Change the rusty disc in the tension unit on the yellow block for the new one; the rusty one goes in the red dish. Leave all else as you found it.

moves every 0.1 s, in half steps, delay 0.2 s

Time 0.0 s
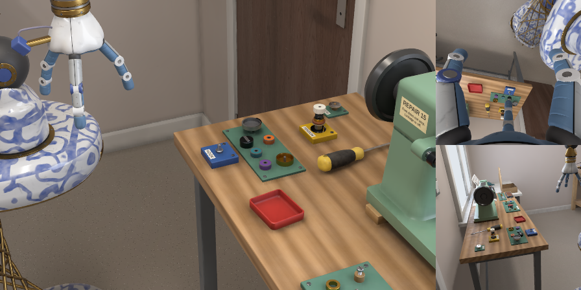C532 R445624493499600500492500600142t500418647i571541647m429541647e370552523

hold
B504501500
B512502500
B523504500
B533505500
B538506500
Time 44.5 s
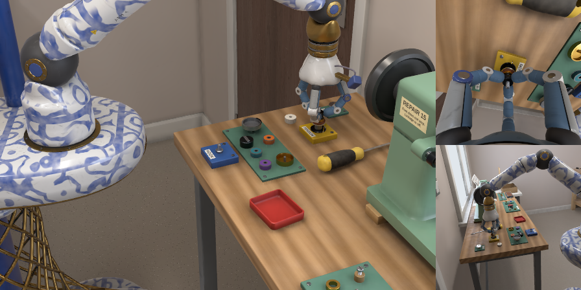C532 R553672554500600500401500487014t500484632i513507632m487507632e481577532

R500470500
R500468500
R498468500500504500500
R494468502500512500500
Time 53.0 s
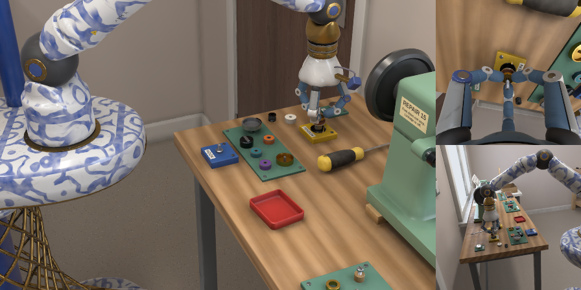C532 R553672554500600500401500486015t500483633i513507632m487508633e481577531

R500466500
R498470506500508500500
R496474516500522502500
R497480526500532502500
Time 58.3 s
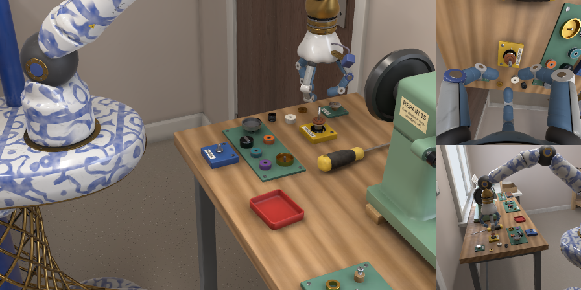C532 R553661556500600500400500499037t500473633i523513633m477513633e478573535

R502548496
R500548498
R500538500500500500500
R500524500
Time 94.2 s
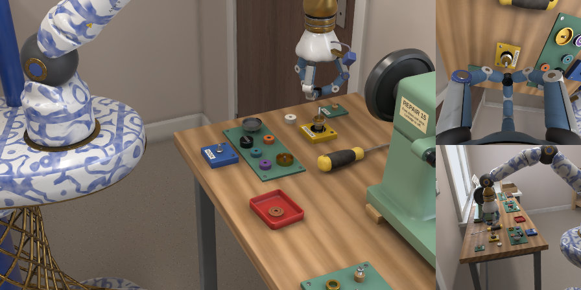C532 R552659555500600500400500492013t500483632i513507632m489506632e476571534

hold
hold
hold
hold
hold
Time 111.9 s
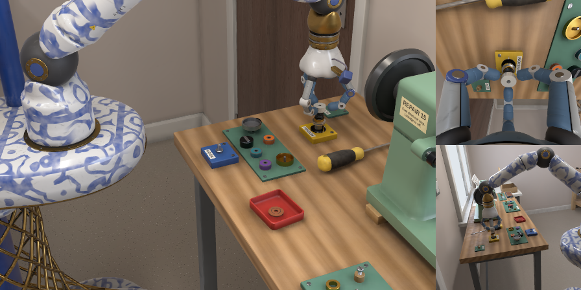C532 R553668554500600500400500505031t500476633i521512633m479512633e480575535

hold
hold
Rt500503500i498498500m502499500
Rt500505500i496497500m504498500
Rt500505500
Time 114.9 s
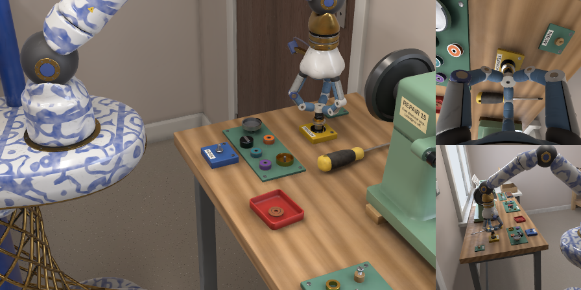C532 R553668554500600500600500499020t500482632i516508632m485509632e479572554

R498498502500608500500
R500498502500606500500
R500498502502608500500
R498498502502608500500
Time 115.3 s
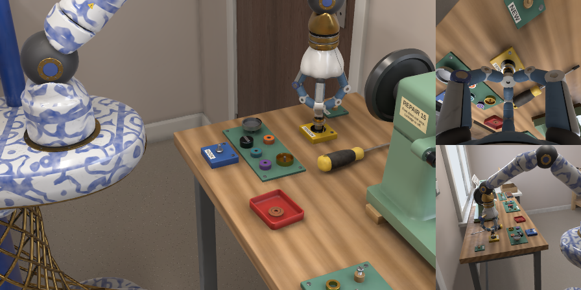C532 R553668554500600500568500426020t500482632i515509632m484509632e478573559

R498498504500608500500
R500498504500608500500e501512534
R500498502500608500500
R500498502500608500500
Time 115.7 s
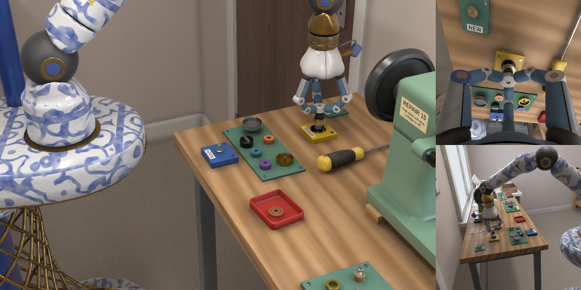C532 R553668554500600500492500400020t500482631i515509632m485510632e478574565

R500498502500608502500
R500498504502608500500
R498498504500608500500
R498498502500608500500
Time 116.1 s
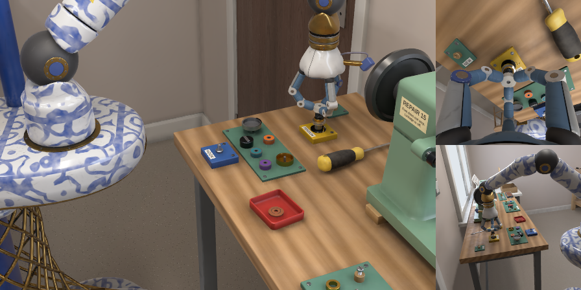C532 R553668554500600500422500437020t500482631i515509632m485510632e479577571

R500500502500600502500i486495491
R500498502500564502500
R500498502500522500500
hold
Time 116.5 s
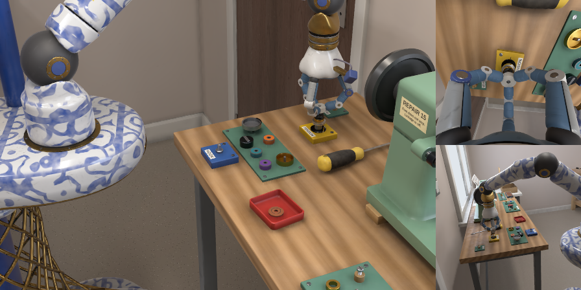C532 R553668554500600500400500507020t500482632i516509632m485509632e479580576

hold
Rt500504498i492497496m506496496
Rt500500499i499500500m501500500
R500500504t500499500i501500500m499500500
R500502502500490500500t500498500i501501500m498501500
R498502502500452500500t500498499i501501499
R498502500500412500500t500497500i501501499m497501500
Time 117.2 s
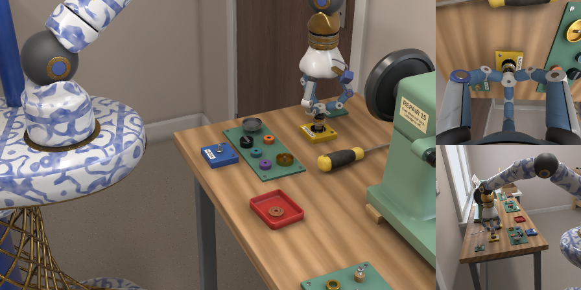C532 R553668554500600500401500511022t500481632i518510633m485510633e479580577

R500500498500394500500t500497500i502501499m497502500
R500500500500392500500
R500498500498394500500t500499500
R500498498498392500500
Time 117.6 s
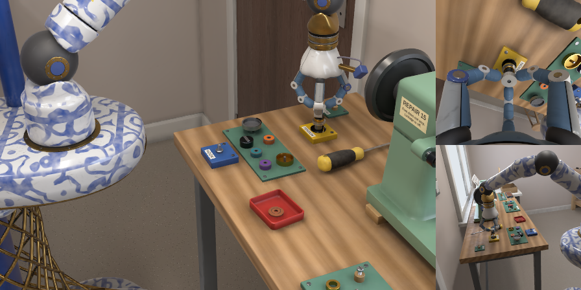C532 R553668554500600500409500458028t500478632i519511632m482511632e479578573

R500500498500392500500m499500500
R500500498500392500500
R498500500500392500500t500499501m499500500
R500498500500392500500
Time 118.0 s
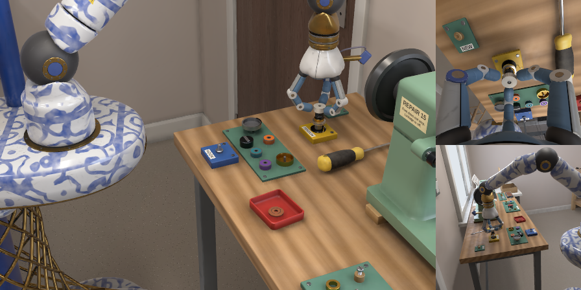C532 R553668554500600500468500405030t500477632i520512632m480512632e479575567

R500498500500392500500e500494480
R500500500500392500500
R500500500500392500500
R500498498500392500500
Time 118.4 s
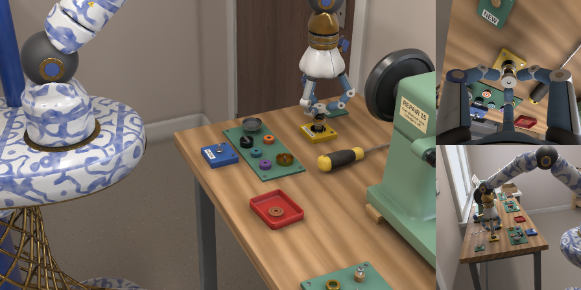C532 R553668554500600500547500412031t500476632i520512632m480512632e478574562

R500498498500392500500
R500500500500392500500
R500500500500394500500
R500500500500394500500
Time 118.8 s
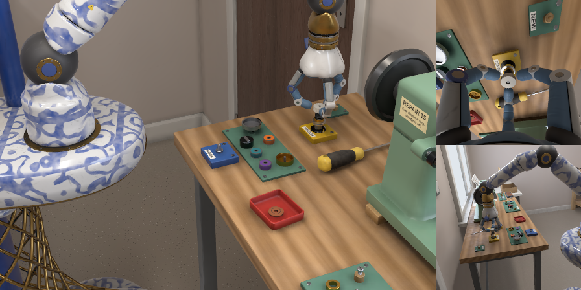C532 R553668554500600500597500475031t500476633i520512632m480512632e478573556

R500500500500392500500
R500500500500392500500
R500498500498392500500
R500500498498392500500
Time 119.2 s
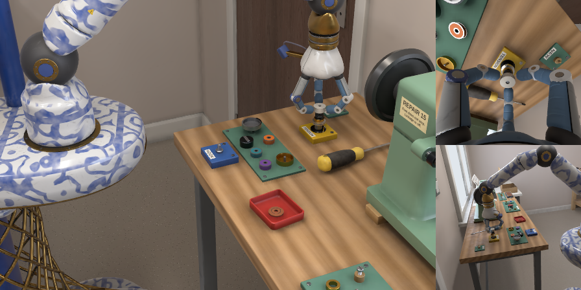C532 R553668554500600500585500552031t500476633i520512632m480512632e479572551

R500500500500392500500
R500500500500392500500
R500500500500392500500
R498500500500394500500
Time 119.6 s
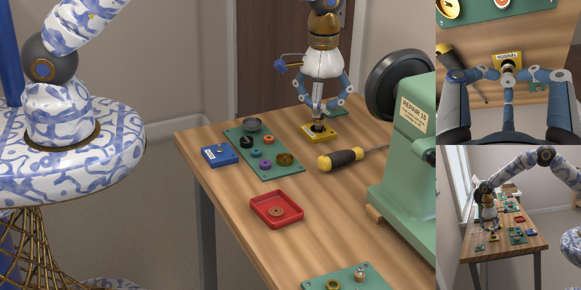C532 R553668554500600500520500598031t500476633i520512632m480512632e479573545

R500498498500392500500
R500498498500392500500
R500500500500392500500
R500500500500392498500
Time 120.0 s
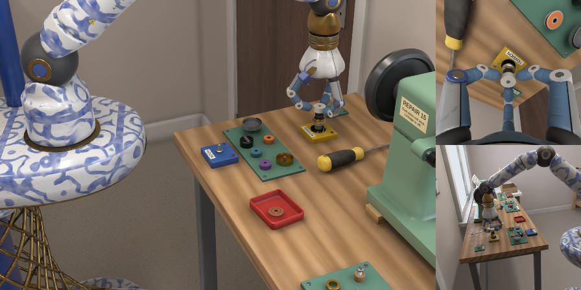C532 R553668554500600500443500582031t500476633i520512632m480512632e480574540

R500500500500392498500
R498500500498400500500
R500500500498438500500
R500500500500478500500
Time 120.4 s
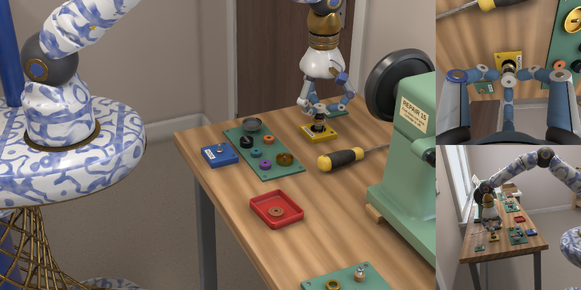C532 R553668554500600500401500514031t500476633i520512632m480512632e480575534

hold
hold
Rt500503500i498499500m502498500
Rt500505500i496498500m504497500
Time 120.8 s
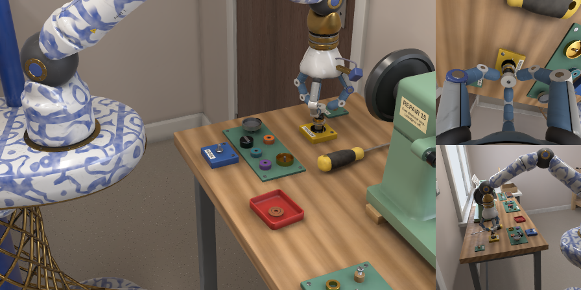C532 R553668554500600500401500486031t500476633i520512632m480512632e480576532

Rt500505500
Rt500504500i496498500m504498500
Rt500501500i499499500m502499500
Rt500502498i496497497m505497497
Rt500506495i491495493m510495493
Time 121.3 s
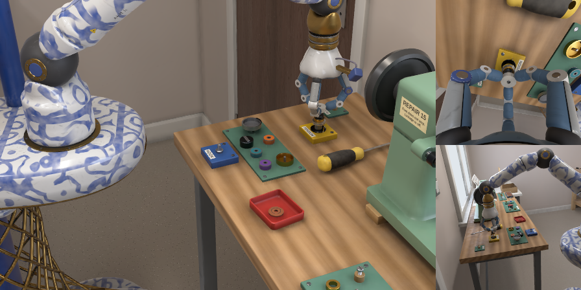C532 R553668554500600500401500486023t500481633i517510633m483510633e480576532

Rt500509494i487493491m513492490
R500498500500508500500t500508495m512493491
R500498500500546500500
R500498500500586500500
R500498500502604500500i489493493
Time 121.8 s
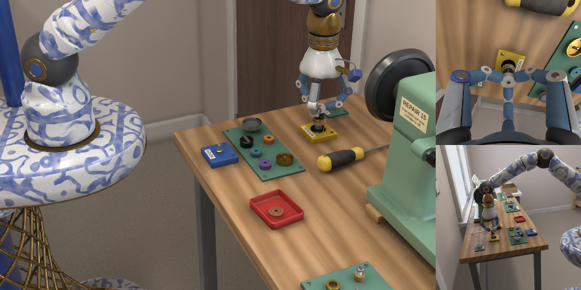C532 R553668554500600500400500493020t500482631i516509631m484509632e480576532

R500498500502606500500
R500498500500608500500
R500498500500608500500
R500498500500608500500
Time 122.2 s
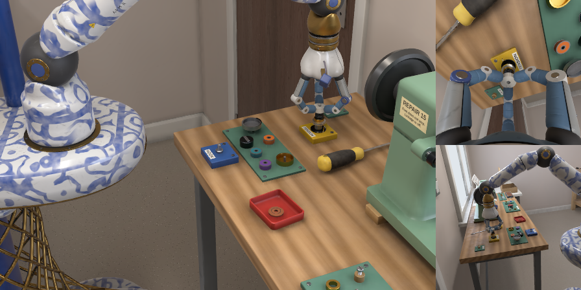C532 R553668554500600500424500565020t500482631i516509631m484509632e480574537

R500498500500608500500
R500498500502608500500
R500498502502608500500
R500498502500608500500
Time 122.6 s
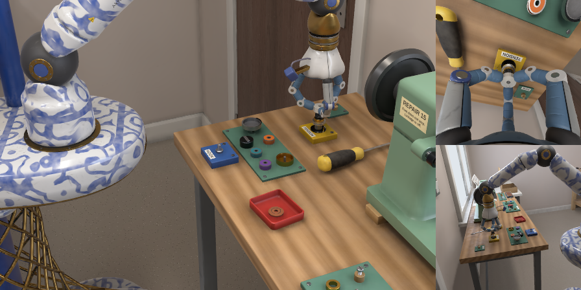C532 R553668554500600500495500600020t500482631i516509631m484509632e479573543

R500498502500608500500
R500498500502608500500e499498532
R500498500502608500500
R500498502500608500500
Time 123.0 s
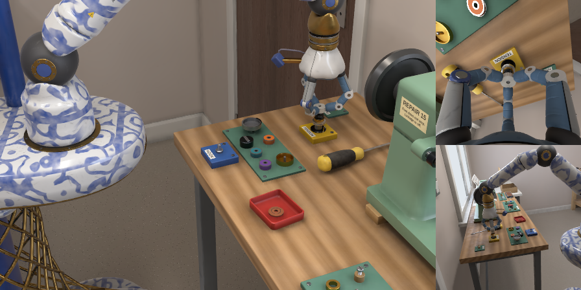C532 R553668554500600500569500572020t500481631i516509631m484508632e479572548

R500498502500608500500
R500498502500608500500
R500498502500608500500
R500498502502608500500
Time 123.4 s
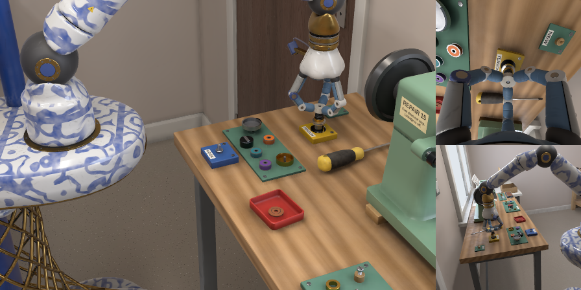C532 R553668554500600500600500499020t500481632i516509631m484508632e479572554

R498498502502608500500
R498498502500608500500
R500498502500608500500
R500498502500608500500
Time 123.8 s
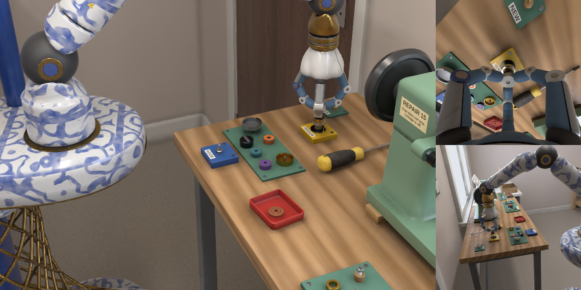C532 R553668554500600500568500426020t500482632i516509631m484508632e479573560

R500498504500608500500
R500498504500608500500
R500498502500608500500
R500498502502608500500
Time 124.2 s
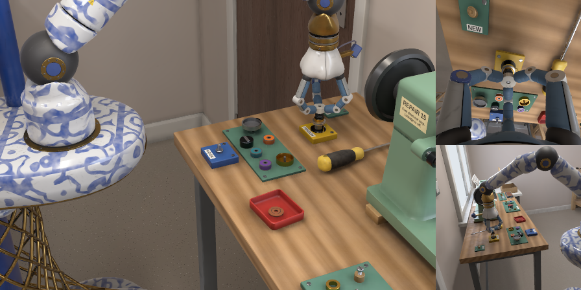C532 R553668554500600500493500400020t500482631i515509632m484509632e479575565

R500498502502608500500
R500498504500608502500
R500498504500608502500
R498498504500608500500
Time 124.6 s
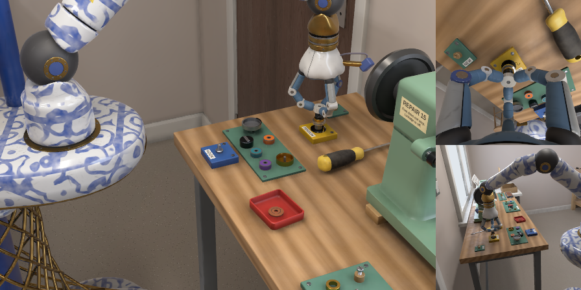C532 R553668554500600500423501437020t500482631i516509632m484509632e479577570

R498498502500600500500
R500498502500564502500
hold
hold
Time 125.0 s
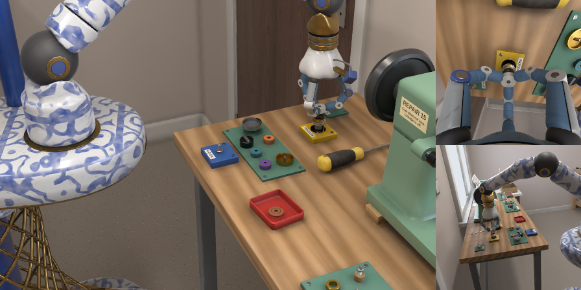C532 R553668554500600500400500507020t500482632i517509632m485509632e479580576

Ri488493491m511493492
Rt500505497i490495494m508495495
Rt500502499i496498498m503498498
Rt500499500i501500500m499500500
R498500502t500499500i501501500m499501500
R498500502500490500500t500498500i501501500m498501500
R500502500500452500500t500498499i501501499e500498496
R500502500500412500500t500497499i502501499m497502499
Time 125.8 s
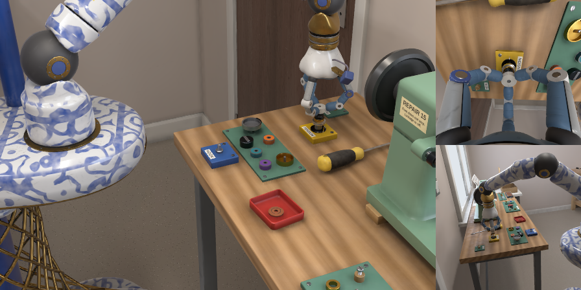C532 R553668554500600500401500511023t500480632i519510633m484509632e479580577

R500500500500396500500m498501500
R500498498500394500500
R500500498500392500500
R500500500500390498500t500499501m499501500
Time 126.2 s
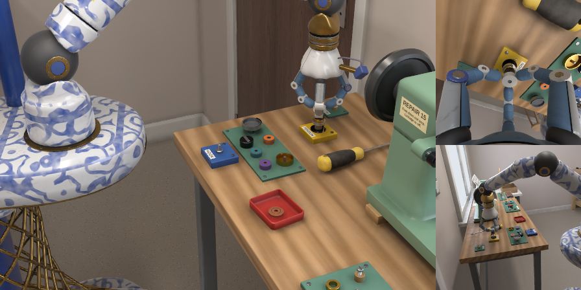C532 R553668554500600500409500458029t500478631i521511632m481511632e479579574

R498498500500392498500i500501500m499501500
R498498498500392500500i500501501
R500498498500392500500m499500501
R502500500500392500500
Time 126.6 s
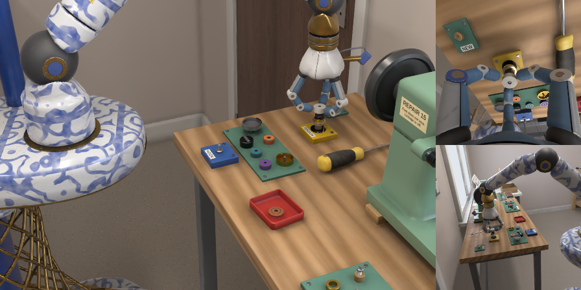C532 R553668554500600500468500405030t500476632i521511632m480512632e478575568

R500500500498392500500
R500500500500392500500
R500498500500394500500
R500498498500394500500
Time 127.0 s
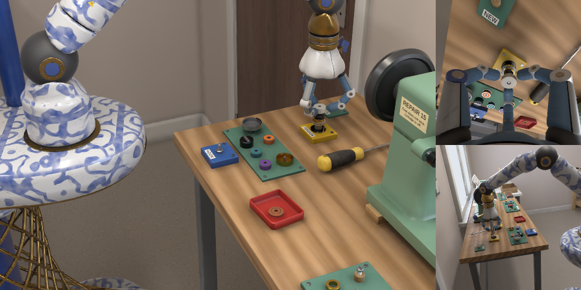C532 R553668554500600500548500412032t500476632i521512633m479512633e479574562

R498500500500392500500
R500500500500392500500
R500498500500392500500
R500498498500392500500
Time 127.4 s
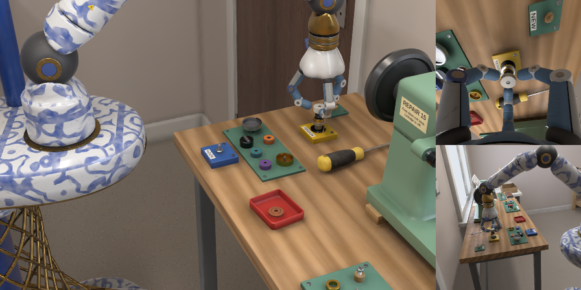C532 R553668554500600500597500474032t500476632i521512633m479512633e479573556

R500500498500392500500
R500500500500394500500
R500500500500394500500
R500500498498392500500
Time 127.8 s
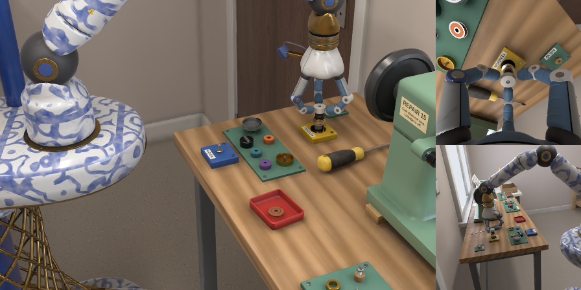C532 R553668554500600500585500553032t500476632i521512633m479512633e479572550

R500500500498392498500
R500500500500392500500
R500500500500392500500
R500500500500392500500
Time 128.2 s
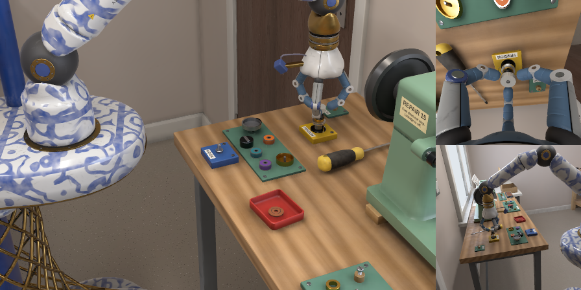C532 R553668554500600500520500598032t500476632i521512633m479512633e479572545

R498498500500392500500
R500498500500392500500
R500500500498392500500
R500502498498392500500
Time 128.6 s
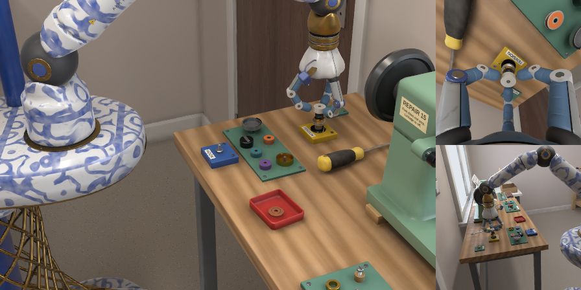C532 R553668554500600500443500582032t500476632i521512633m479512633e480573539

R500500498500394500500
R500498500500400500500
R498500500500438500500
R500500500500478500500
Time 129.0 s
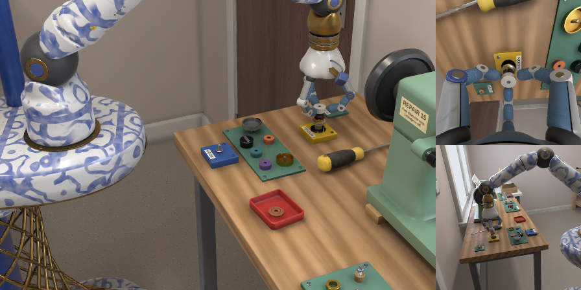C532 R553668554500600500401500514032t500476632i521512633m479512633e480575534

R500500500
hold
Rt500503501i498499500m503499500
Rt500505501i496498500m505498500
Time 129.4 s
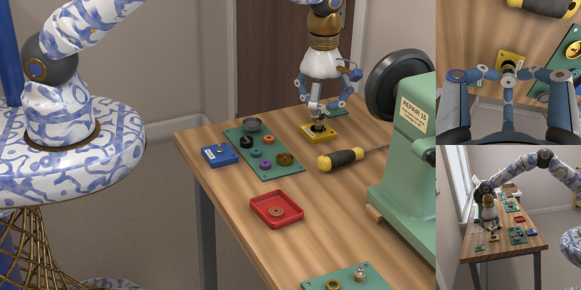C532 R553668554500600500401500486032t500476632i521512633m479512633e481576532

Rt500505500i496498500m505497500
Rt500504500i496497500m505497500
Rt500499500i496497500m500499500
Ri500500499m501499499
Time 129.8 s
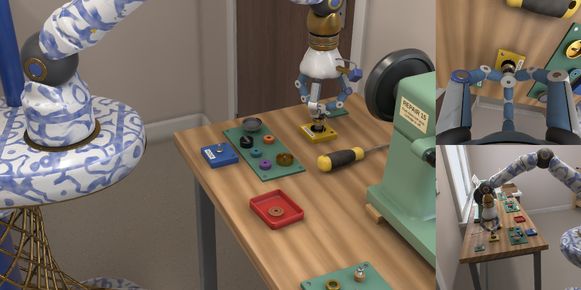C532 R553668554500600500401500486023t500480633i518510633m483510633e481576532

Rt500502497i496498497m505497496
Rt500506497i493496495m509495495
R500498500500508500500t500504498i495497497m506497496
R500498500500544500500i494497497m506496497
R500498500502586500500t500504498i493497496m507496496
R500498500502604500500t500505497i492496495m508495494
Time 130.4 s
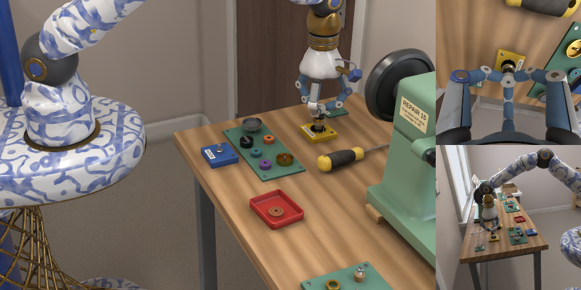C532 R553668554500600500401500489021t500481632i516509632m485509632e480576532

R500498500500608500500i491496495m509494494
R500498500500608500500t500506496i490495494m510494493
R500498500500608500500m510493493e497492534
R500498500500608500500
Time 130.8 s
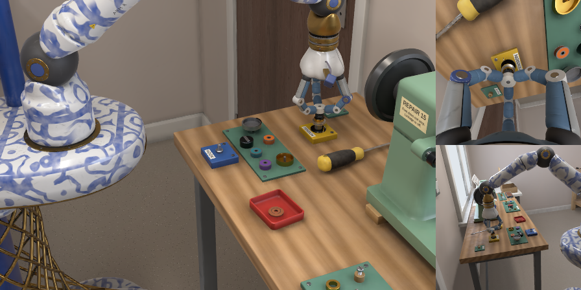C532 R553668554500600500418500557020t500481632i516509632m485509632e480574537

R500498500500608500500
R500498500502608500500
R500498500502608500500
R500498500500608500500
